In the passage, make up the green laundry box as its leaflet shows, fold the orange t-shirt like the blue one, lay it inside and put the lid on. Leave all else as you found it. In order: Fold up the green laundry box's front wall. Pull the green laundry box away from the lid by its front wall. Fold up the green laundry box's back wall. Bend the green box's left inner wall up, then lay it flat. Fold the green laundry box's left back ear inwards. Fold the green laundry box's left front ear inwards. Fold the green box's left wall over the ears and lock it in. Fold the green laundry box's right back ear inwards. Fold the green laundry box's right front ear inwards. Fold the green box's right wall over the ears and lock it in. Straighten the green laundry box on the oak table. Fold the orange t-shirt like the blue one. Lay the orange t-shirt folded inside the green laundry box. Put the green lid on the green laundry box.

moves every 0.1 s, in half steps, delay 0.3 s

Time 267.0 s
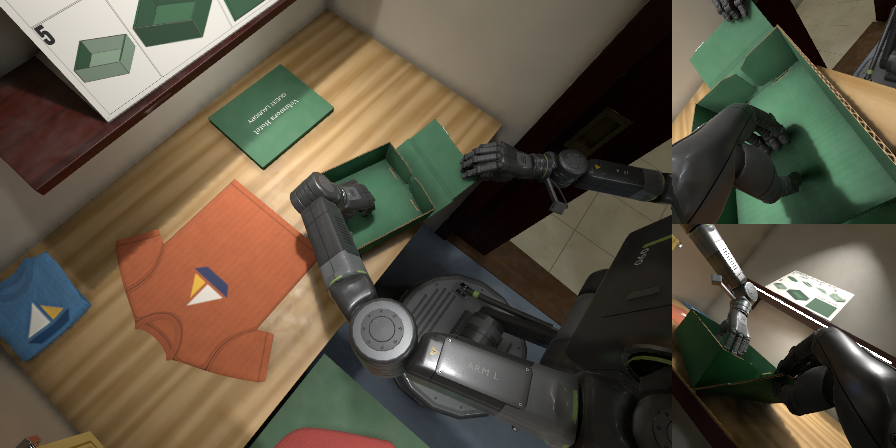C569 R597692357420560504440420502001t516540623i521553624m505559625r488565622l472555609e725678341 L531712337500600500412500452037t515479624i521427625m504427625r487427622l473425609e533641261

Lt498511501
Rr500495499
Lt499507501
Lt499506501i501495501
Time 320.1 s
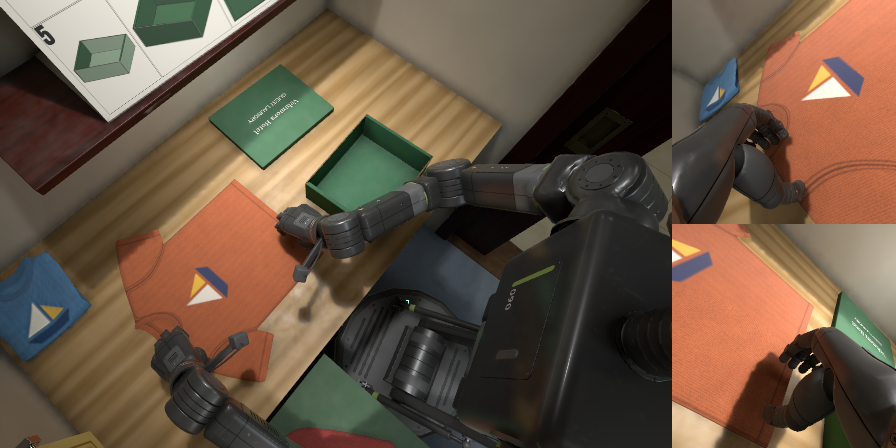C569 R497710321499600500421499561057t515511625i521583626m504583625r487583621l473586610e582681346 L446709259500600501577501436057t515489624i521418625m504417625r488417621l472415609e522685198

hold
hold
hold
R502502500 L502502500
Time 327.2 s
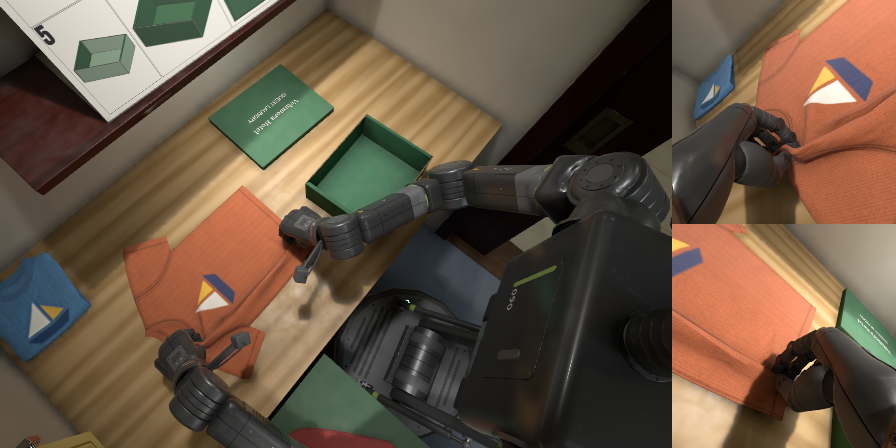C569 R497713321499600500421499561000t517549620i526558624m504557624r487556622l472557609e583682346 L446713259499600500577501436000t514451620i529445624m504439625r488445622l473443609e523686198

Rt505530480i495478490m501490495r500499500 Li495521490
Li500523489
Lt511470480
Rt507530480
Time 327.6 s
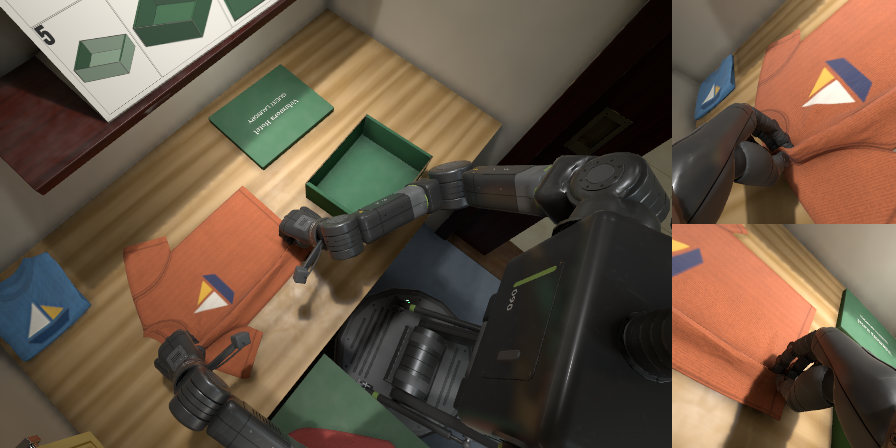C569 R497713320499600500421499561000t517549620i525558625m503557624r487555622l472557609e583682345 L446712259499600500577501436000t510450619i520442625m504438626r488445622l473444609e523686198

Ri501476489
R503504506 L500508500
R499494506m502489495 L498498500
R497484505499500496500m501488495l500499500 L496488503
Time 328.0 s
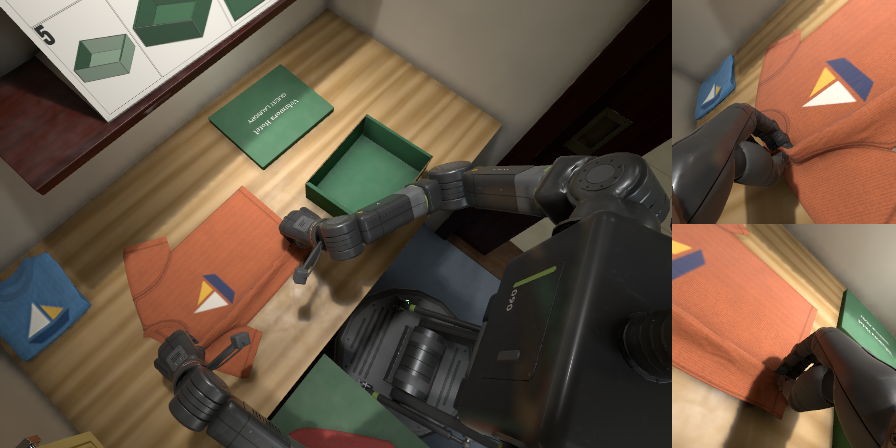C569 R496713320499600500421499561000t513550619i518560625m503557624r487554622l472556609e583682345 L446712259499600501577501436000t510450619i521442625m504438626r488445622l473444609e523686198

R493476505m501488495 L494478503
R495470507 L495472505500500498500
R497470507t505530480r500499500 L497470505
R497470507 L497468505
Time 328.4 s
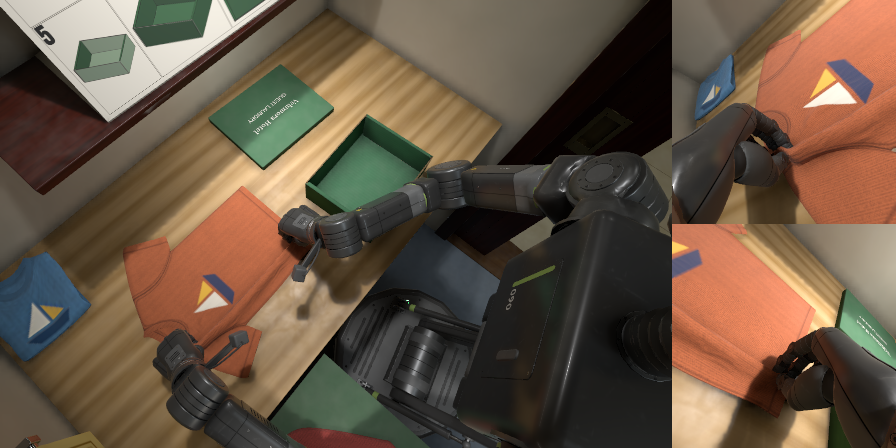C569 R496711321500600500421500561000t516550619i524559625m503557624r487554622l472556609e582682346 L445711260500600500577500436000t510450619i521442625m504438626r488445622l473444609e523686198

R495468507502500500500 L495468505
R491466510502500502500m501488494 L491464508503500504500
R491466510503500504500 L489466508
R491466510503500506500 L491466508503500504500
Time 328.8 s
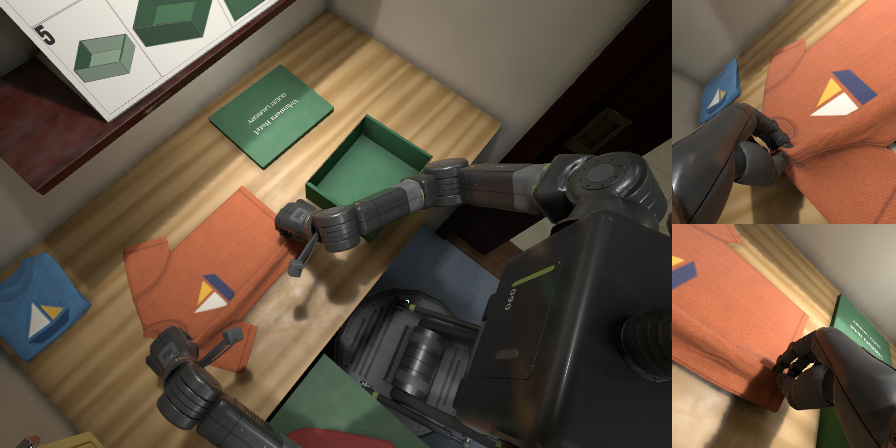C569 R495705322501600500421501561000t516551620i524560625m503558625r487553622l472556609e580680346 L444706260501600500577499436000t510450619i521442625m505438626r488445622l473444609e520684199

R491464510505500505500 L491464510503500504500
R491466510 L491464510503500506500
R491466510503500504500 L491464510503500506500
R491466510503500504500 L491466508503500504500
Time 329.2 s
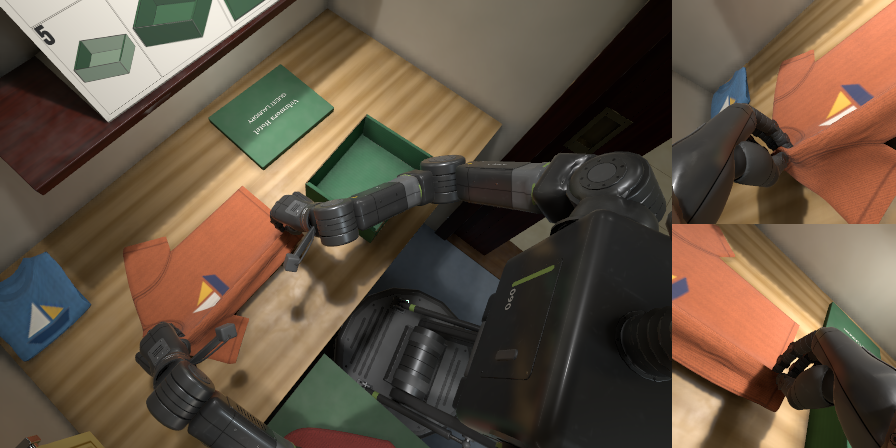C569 R493699324498600502421497561000t516551620i524560625m503557625r487553622l472556609e577678347 L442699262499600502577502436000t510450619i521442625m505438626r488445622l473444609e517682201

R493466509503500506500e488484510 L491466508505500503500
R491466510503500506500 L491466508505500503500
R491468510503500504500 L490466510503500506500
R490468512503500504500 L488468512503500506500
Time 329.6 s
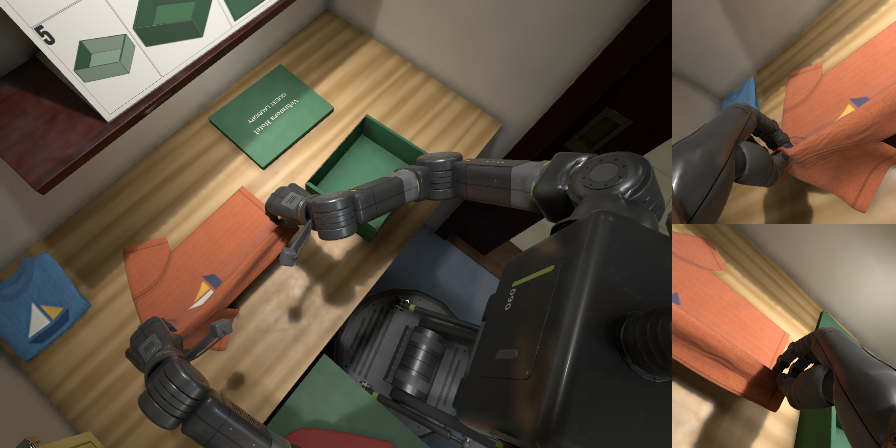C569 R490692326496600504421494561000t516551620i524560625m503557625r487553622l472556609e575676348 L440693264496600504577506436000t510450619i521442625m505438626r488445622l473444609e514680202

R488468512505500503500 L486468513
R486470515505500503500 L488470512503500504500
R486470513503500504500 L488468512503500504500
R488470512503500506500 L488468514505500505500
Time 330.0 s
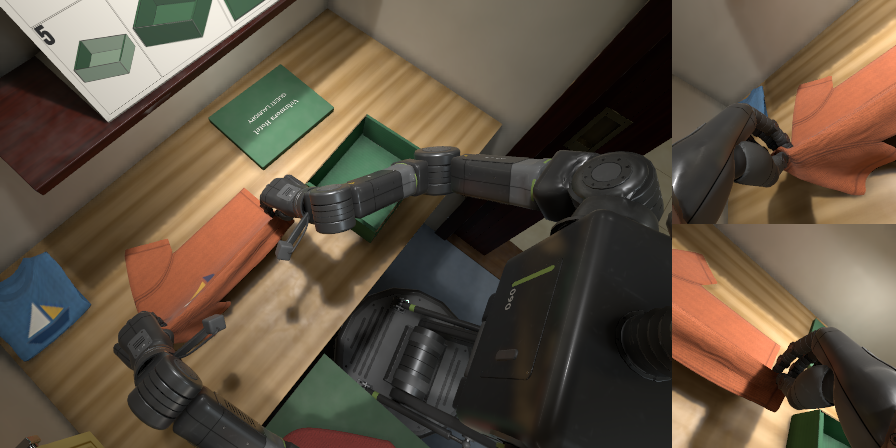C569 R488686328493600506421491560000t516551620i524560625m503557625r487553622l472556609e572673349 L437687266493600506577510437000t510450619i521442625m505438626r488445622l473444609e512678204

R488468512503500506500 L486468515
R488468512503500506500 L488468512503500504500
R486468513503500504500 L488468512503500504500
R490474512503500504500 L490472510503500506500
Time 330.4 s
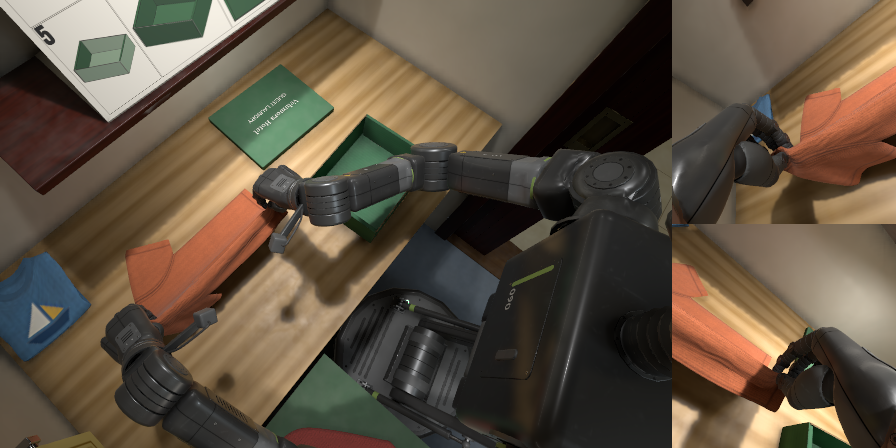C569 R485681330490599509421487560000t516551620i524560625m503557625r487553622l472556609e569670350 L434681269490599509576513437000t510450619i521442625m505438626r488445622l473444609e509676207

R495482507 L493482507
hold
hold
R502498502
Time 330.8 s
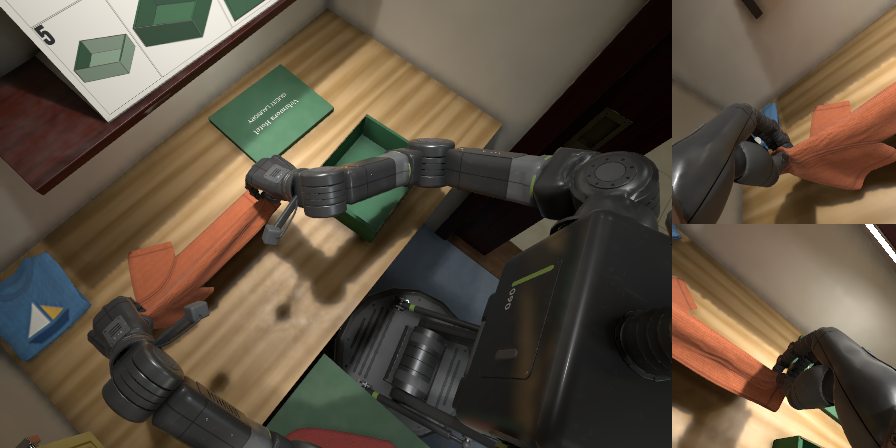C569 R482675333488599510422484560000t516551620i524560625m503557625r487553622l472556609e567667351 L431676271488599510576516437000t510450619i521442625m505438626r488445622l473444609e506673209

hold
hold
hold
hold
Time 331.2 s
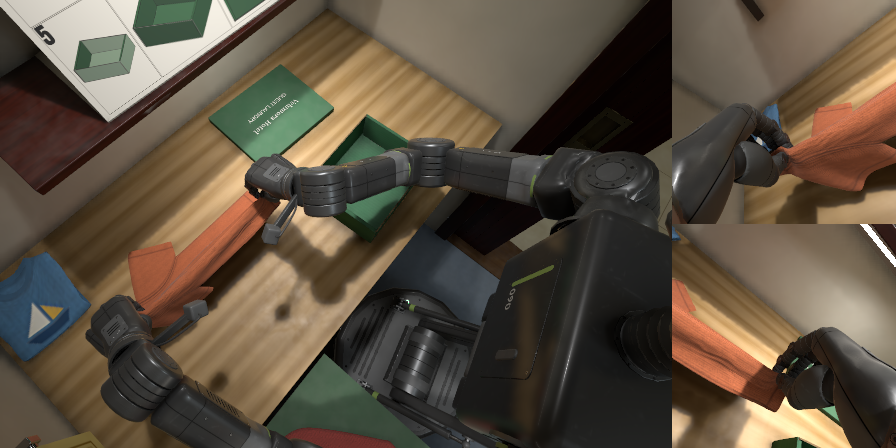C569 R481675333488599510422484560000t516551620i524560625m503557625r487553622l472556609e567667351 L431675271487599510576516437000t510450619i521442625m505438626r488445622l473444609e506673209

hold
hold
hold
hold
hold
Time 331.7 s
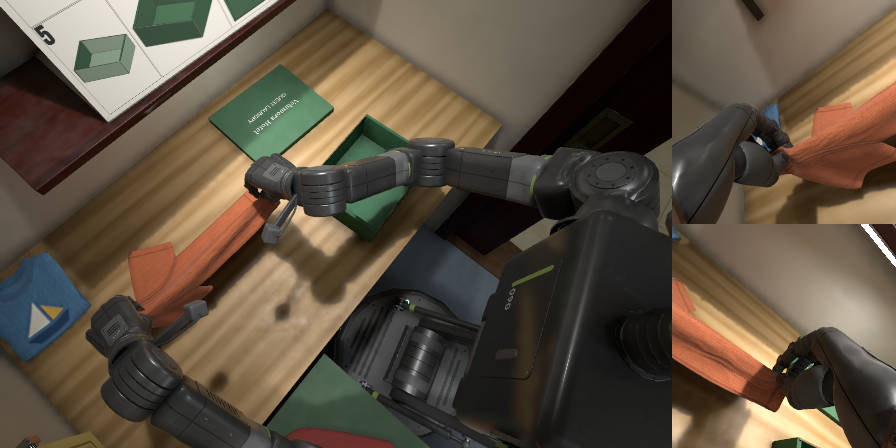C569 R481675333488599510422484560000t516551620i524560625m503557625r487553622l472556609e567667351 L431675271487599510576516437000t510450619i521442625m505438626r488445622l473444609e506673209

R499498504505500507500 L498498502505500505500
R493498509511500514500 L493498507508500509500
R492498512513500518500 L491498510510500512500
R490496510511500518500 L490496510511500514500
R490496512511500516500 L490500510511500514500
R490498512513500516500e512500510 L490500510511500514500
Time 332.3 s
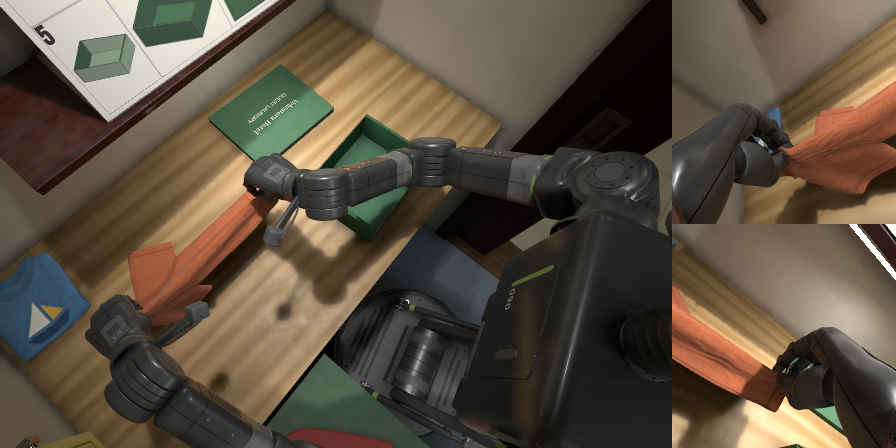C569 R480675334482597515423477559000t516551620i524560625m503557625r487553622l472556609e568668351 L430676272484598514575521438000t510450619i521442625m505438626r488445622l473444609e507674209

R490498512513500518500e512502510 L490500510512500512500
R491500510513500518500e512504508 L491500510512500512500
R495502507511500516500 L493502507511500514500
R499504504511500516500 L497504505511500514500
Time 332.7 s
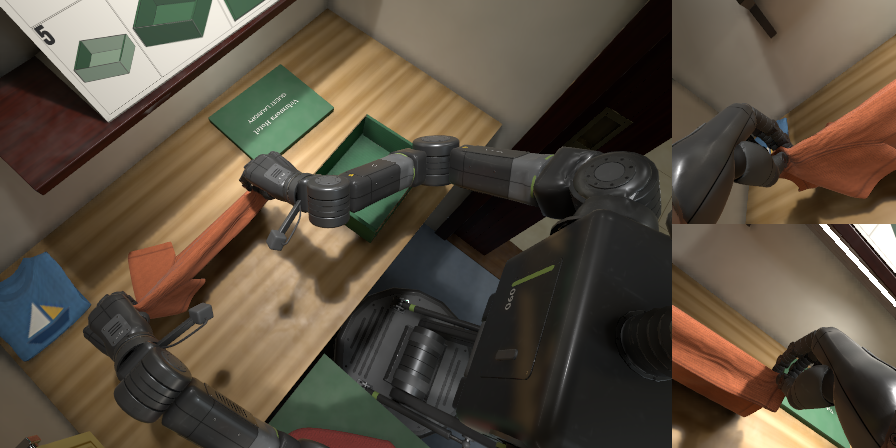C569 R477675336471593523426463556000t516551620i524560625m503557625r487553622l472556609e570668353 L427676275475595521573533440000t510450619i521442625m505438626r488445622l473444609e509676209

R502506502511500514500 L498508502513498514500
R502508500511502514500 L500510502513498514500
R502508502511502514500 L500512502511500514500
R502508502511500514500 L500512500511500514500
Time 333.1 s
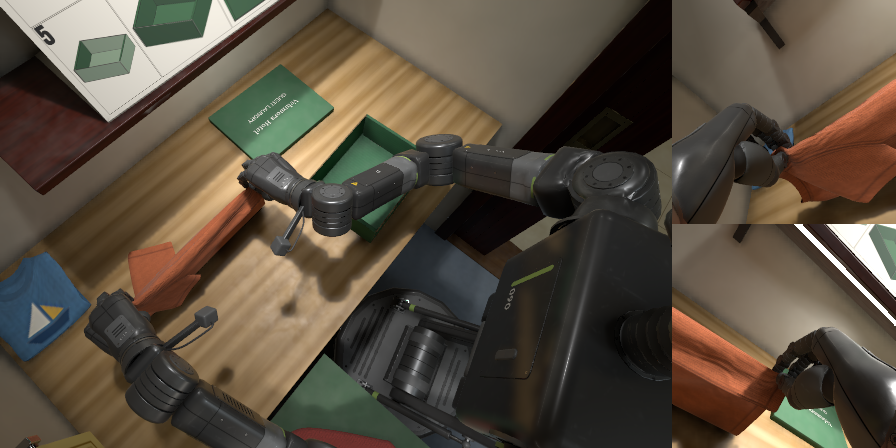C569 R475675338461587530431451553000t516551620i524560625m503557625r487553622l472556609e573670354 L425677276467590528569543443000t510450619i521442625m505438626r488445622l473444609e512679208

R502506502513500514500 L502514500511500514500
R502508500511500514500 L508516497510500512500
R509514494510500512500 L511516492510500510500
R516520489508500513500 L516518487508500509500
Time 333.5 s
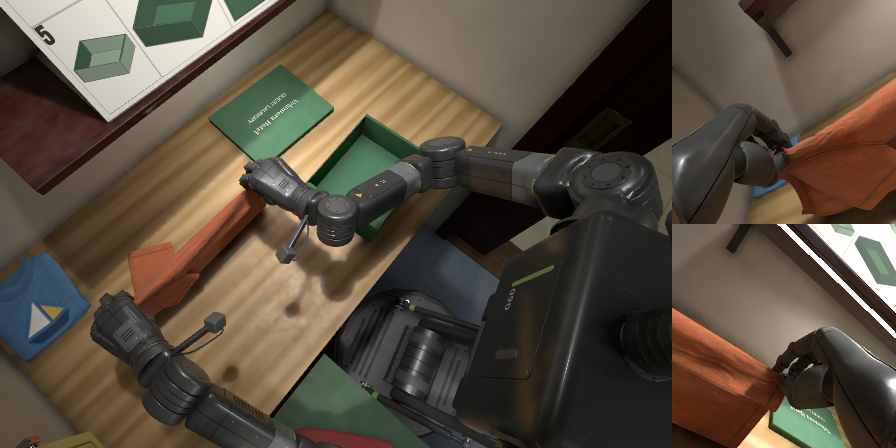C569 R475677338453581536436441549000t516551619i524560625m503557625r487553622l472556609e576672354 L424679277458584535565554447000t510450619i521442625m505438626r488445622l473444609e517683207

R522522484508500511500 L518522485506500509500
R522522484508500511500 L520522484505500507500
R522522484508500511500e520512497 L520520486507500507500
R522524484508500511500e518510497 L520520486505500507500
